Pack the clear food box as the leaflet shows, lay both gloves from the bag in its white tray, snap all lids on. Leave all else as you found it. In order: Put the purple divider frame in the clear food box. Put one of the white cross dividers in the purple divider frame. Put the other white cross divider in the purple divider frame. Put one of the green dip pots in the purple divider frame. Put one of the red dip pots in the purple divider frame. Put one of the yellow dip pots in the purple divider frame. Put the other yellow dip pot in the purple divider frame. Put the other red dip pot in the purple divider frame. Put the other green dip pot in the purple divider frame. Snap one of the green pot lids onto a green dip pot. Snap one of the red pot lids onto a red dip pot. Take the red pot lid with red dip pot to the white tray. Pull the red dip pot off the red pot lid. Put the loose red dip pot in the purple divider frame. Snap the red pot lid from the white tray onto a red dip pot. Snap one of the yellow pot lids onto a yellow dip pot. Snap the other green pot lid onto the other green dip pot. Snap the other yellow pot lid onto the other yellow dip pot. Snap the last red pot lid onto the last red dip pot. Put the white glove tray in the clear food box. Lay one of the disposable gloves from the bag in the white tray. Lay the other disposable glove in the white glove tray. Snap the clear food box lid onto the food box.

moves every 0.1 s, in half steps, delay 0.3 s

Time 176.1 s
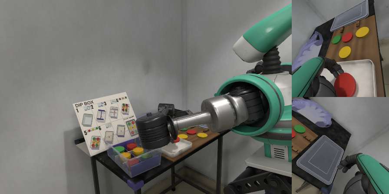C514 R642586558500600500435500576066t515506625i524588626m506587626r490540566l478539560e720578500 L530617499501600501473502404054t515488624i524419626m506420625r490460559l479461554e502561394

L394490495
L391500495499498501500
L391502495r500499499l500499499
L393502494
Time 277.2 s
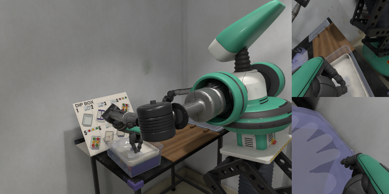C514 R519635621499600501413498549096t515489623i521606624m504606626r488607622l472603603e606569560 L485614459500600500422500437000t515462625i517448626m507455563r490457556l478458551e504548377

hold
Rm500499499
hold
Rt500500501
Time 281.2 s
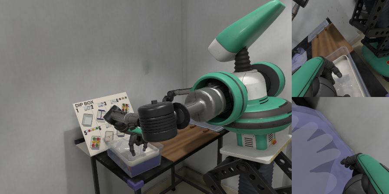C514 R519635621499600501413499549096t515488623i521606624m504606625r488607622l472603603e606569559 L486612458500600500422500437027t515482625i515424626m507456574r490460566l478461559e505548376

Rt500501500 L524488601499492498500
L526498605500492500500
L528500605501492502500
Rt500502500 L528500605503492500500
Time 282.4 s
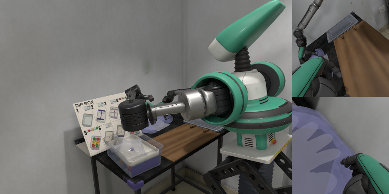C514 R519635621499600501413499549096t515490623i521606624m505606625r488607622l472603603e606569559 L503602517501600499432500426027t515482625i515424626m507456574r490460566l478461559e486556416

Rm499500500 L526500605503492500500e515500596
L526500605501492502500
Rm499500501 L526500605501492502500
L526506605501492502500
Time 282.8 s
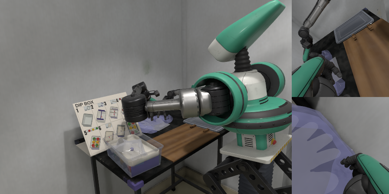C514 R519635621499600501413499549096t516491623i521606624m505606625r488607622l472603603e606569560 L509603539501600499437500423027t515482625i515424626m507456574r490460566l478461559e486557437

L526510605503490503500
L523530594
L519558579e553518573
Rt500501501m500499500 L513570560e549524559
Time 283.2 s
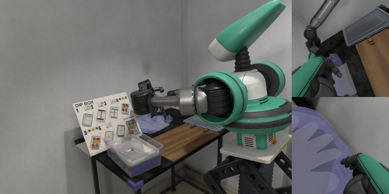C514 R519635620499600501413498549096t516492623i521606624m504607626r488607622l472603603e606569559 L515603559501600499441500420027t515482625i515424626m507456574r490460566l478461559e494557459

L507562544e543522540
L503540524e527516522
Rt499501500m501500500 L499518508
L497506500
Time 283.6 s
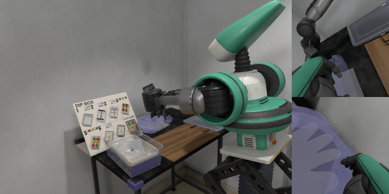C514 R519635621499600501413498549096t516491623i521606624m504606626r488607622l472603603e607569560 L521614577501600499443500418027t515482625i515424626m507456574r490460566l478461559e505560475

hold
hold
hold
Rm500499499
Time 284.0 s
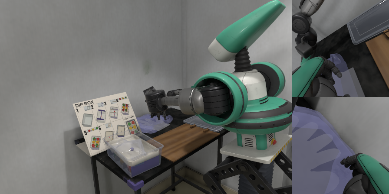C514 R519635620499600501413499549096t516492623i521606624m504607626r488607622l472603603e606569559 L521618579500600500443500418027t515482625i515424626m507456574r490460566l478461559e509563479

hold
L500510500500498500500
L500536503500496500500
Rm500501501 L500558503500496500500
L500566503
L498556501501498502500
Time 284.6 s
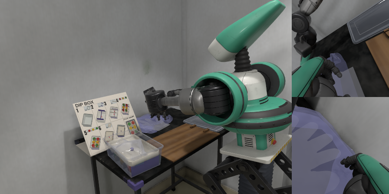C514 R519635620499600501413499549096t516492623i521606624m504606625r488607622l472603603e606569559 L521620579500600500444500417027t515482625i515424626m507456574r490460566l478461559e509563478

L500538500
L502522499
Rm499499500
L500504500
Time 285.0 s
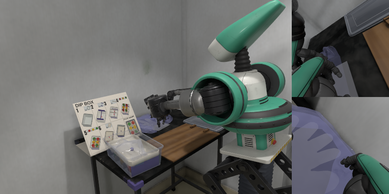C514 R519635620499600501413499549096t516492623i521606624m504607625r488607622l472603603e606569559 L520633580500600500446500416027t515482625i515424626m507456574r490460566l478461559e512569479

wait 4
Lt500495500i500505500
hold
Lt500495500i500506500
Rt501500500m501500500 Lt500495500i500506500
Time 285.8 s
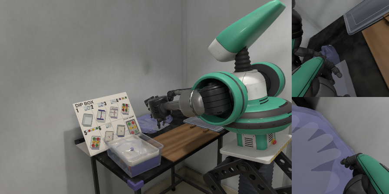C514 R519635620499600501413499549096t515492623i521606624m504606625r488607622l472603603e606569559 L521634580500600501446501416026t515482625i515425626m507456574r490460566l478461559e513570479

Lt500495500i500507500
Lt500495500i500507500
Lt500495500i501508500
Rm500499500 Lt500495499i501508499
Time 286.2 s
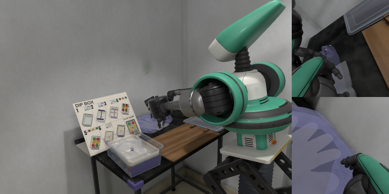C514 R519635620499600501413499549096t516492623i521606624m504606625r488607622l472603603e606569559 L521634580500600501446501416018t515476625i515430626m507456574r490460566l478461559e513570480

Lt500495500i501509499
Rt499500500 Lt500496500i501508500
Lt500496500
Rm499500500 Lt500495500i501507500
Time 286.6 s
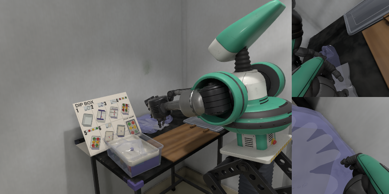C514 R519635620499600501413499549096t516492623i521606624m504606625r488607622l472603603e606569559 L521634580500600501446501416008t515470624i516437626m507456574r490460566l478461559e513570480

Lt500495500i501509499
Lt499495500i501509498
Lt499494500i501508498
Lt500494499
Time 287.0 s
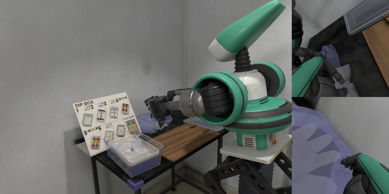C514 R519635620499600501413499549096t516492623i521606624m504606625r488607622l472603603e606569559 L521634580500600501446501416000t515464625i516443627m507456574r490460566l478461559e513570480

hold
Lt501484494i503516494m500500498r500500498l501500499
Lt503474489i505526488m500500497r500500497l501500497
Rm501500500 Lt503469485i505530484m500500497r500500497
L503500497m500500497r500500497l501500497
Rt501500500 L508490493m500500497r500500497
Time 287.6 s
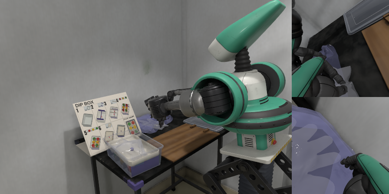C514 R519635620499600501413499549096t515492623i521606624m504606625r488607622l472603603e606569559 L520634580500600501446500416000t515462625i517448626m507456574r490460566l478461559e513570480

L517478486m500500497r500500497l500500498
L533472471m500500497r500500497l500500498e460482466
L551474458m500500497l500500498e455478457
Rt499500500m499500501 L565482446m500500497r500499497l500499498e456482453
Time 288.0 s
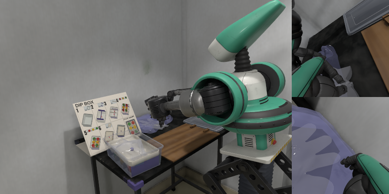C514 R519635620499600501413499549096t516492623i521606624m504606625r488607622l472603603e606569559 L521633579500600500446500416000t515461625i517448626m507456569r490460562l479460555e512570479

L575488437m500500497l500499498e461484455
L580494430e466484458
L584494429m500499498r499499499l500499499e474484464
L587494429e481486472
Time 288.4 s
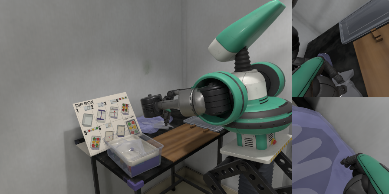C514 R519635621499600501413499549096t516492623i521606624m505606625r488607622l472603603e606569559 L529628572499600501446500416000t515461625i517448626m507456566r490460559l479460553e503566470

L584490429r500499499e486488478
L580484427r500498499e487490479
Rm500500499 L564468431497502497500e486484478
L529438442497508497500
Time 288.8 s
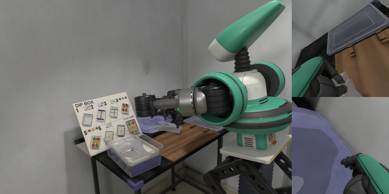C514 R519635621499600501413498549096t515492623i521606624m504606626r488607622l472603603e606569560 L548626555499600501446501416000t515461625i517448626m507455563r490459557l478459551e496563462

L497414454497514500500
L476402463497516500500
L465398469497516500500
L462398472497516500500e486458459
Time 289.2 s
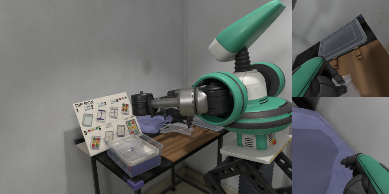C514 R519635621499600501413499549096t515492623i521606624m504606625r488607622l472603603e606569560 L561619541500600501444501417000t515461625i517448626m507455563r490457556l478459551e493559457

L464398473499516498500e490460464
L462396475499516498500e492466467
Rt501500500 L461398473497516500500e496470474
L459398472497518500500e497472476
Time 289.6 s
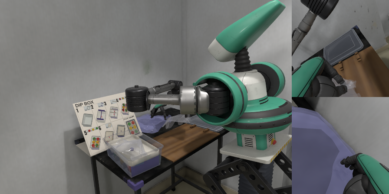C514 R519635621499600501413499549096t515492623i521606624m504607625r488607622l472603603e606569559 L555598533499600501435500424000t515461625i517448626m507455563r490457556l478459551e489550448

L454406466499516498500e498474470
L439424455499512498500
L426446443499508498500
L417470435
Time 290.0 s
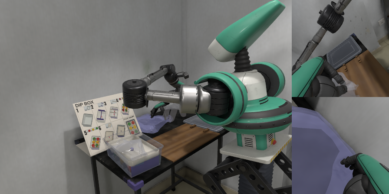C514 R519635621499600501413499549096t516492623i521606624m504607625r488607622l472603603e606569559 L546576527499600500426500432000t515461625i517448626m507455563r490457556l478459551e487543441

L412486433
L411492432
Rm500499501 L411492432e509504426
L413494430e513500430
